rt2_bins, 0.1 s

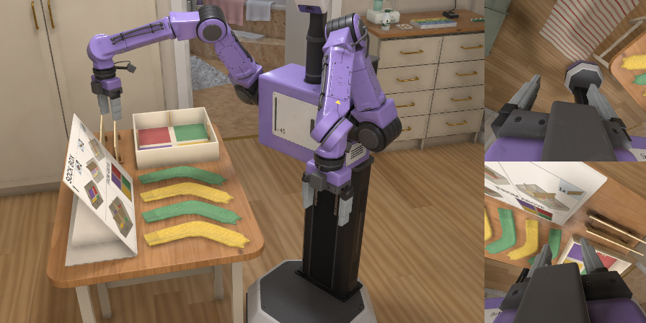R 488 -469 254, 0 0 -100, 3 -100 0, 58. L 412 326 220, 0 0 -100, 0 -100 0, 94. Base. Camera 1264 917 917, -61 -62 -48, -71 71 -1

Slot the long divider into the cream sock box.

0 124 117 122 128 128 141 174 128 128 128 128 128 128 0 128 128 128
